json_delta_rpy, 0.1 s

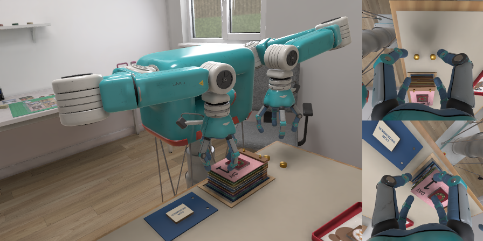R 350 -233 964, 2 -1 -100, -1 100 -1, 60, tips 0 -37 123, 37 0 123, 0 37 123, -37 0 123. L 351 17 974, 1 0 -100, 70 71 1, 79, tips 0 46 124, 46 0 123, 0 -47 123, -47 0 123. Base. Camera 780 -653 1308, -76 55 -36, 61 79 -8

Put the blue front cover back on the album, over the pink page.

{"right": {"position": {"x": -1.2, "y": -23.3, "z": -4.1}}}
